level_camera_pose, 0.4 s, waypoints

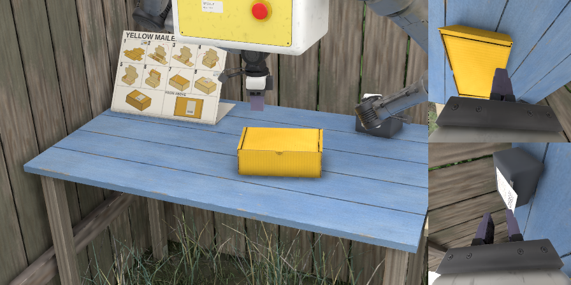R 447 749 1732, 24 31 92, -8 95 -30, 26. L 96 709 1693, 0 100 0, 17 0 98, 0. Base. Camera 871, -2 44 90, 100 5 0
R612687683524531592492595470026 L524677673500600500517500598000 B500500500

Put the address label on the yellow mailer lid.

R609697687536511593496599490023
